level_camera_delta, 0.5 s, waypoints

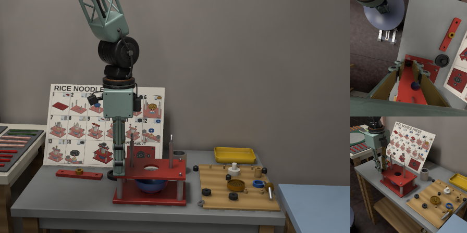R -147 526 1198, 0 100 0, -9 0 100, 30. Camera 1406, 1 30 96, 100 -3 0

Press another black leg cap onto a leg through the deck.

R500449500500501500504
